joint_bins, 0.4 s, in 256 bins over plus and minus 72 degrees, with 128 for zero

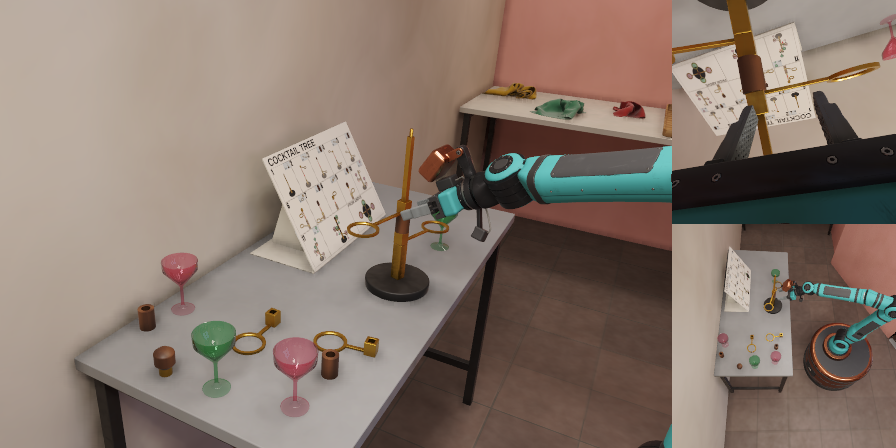R joints 4 -17 127 55 20 -63, 645 24 221, 83 22 -51, -26 97 0, 62. Camera -118 902 707, 69 -59 -42, -64 -77 4

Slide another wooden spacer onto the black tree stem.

111 125 127 89 143 166 143
